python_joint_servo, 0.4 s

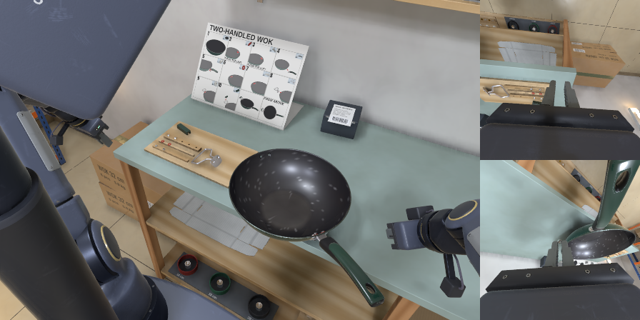R joints 76 12 65 116 -3 34 -57, 445 -266 174, 44 37 -82, -64 77 0, 7. L joints 54 19 5 93 6 38 -57, 405 557 104, 39 0 -92, 0 100 0, 17. Torso joints 527. Base. Camera -70 -199 746, 64 38 -67, 51 -86 0
right.servo_j([1.329, 0.214, 1.136, 2.024, -0.044, 0.590, -0.986])
right.gripper.move(0.007)
left.servo_j([0.946, 0.338, 0.096, 1.629, 0.097, 0.662, -0.997])
left.gripper.move(0.017)
torso.move(0.527)
base.move(0.000, 0.000, 0.000)

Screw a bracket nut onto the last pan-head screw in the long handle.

right.servo_j([1.364, 0.250, 1.137, 2.038, 0.091, 0.552, -0.899])
right.gripper.move(0.004)
left.servo_j([0.766, 0.304, 0.026, 1.686, -0.013, 0.742, -0.677])
left.gripper.move(0.013)
